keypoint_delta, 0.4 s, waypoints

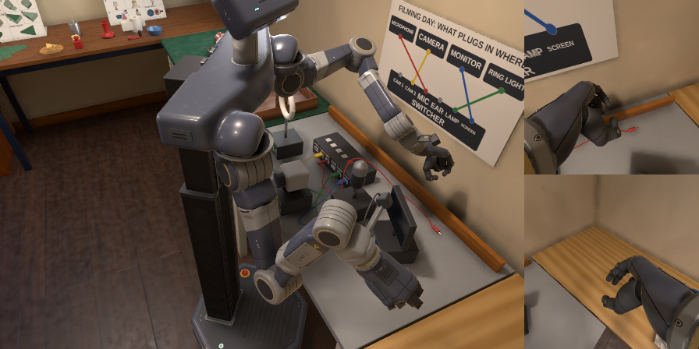R 275 693 421, 32 90 28, 66 0 -75, 29, tips 15 25 124, 23 69 126, 6 69 125, -10 40 66, -21 39 60. L 554 807 875, 24 89 -39, -90 5 -44, 10, tips 17 -29 106, 17 -65 108, 7 -44 74, -10 -40 66, -21 -39 59. Base. Camera 1011, -1 67 75, 100 1 0

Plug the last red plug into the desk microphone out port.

R500500500t500500500l500500500 L511578480507496495499496489t500499500i500501500m500500500r500500500l500500500 B500500500
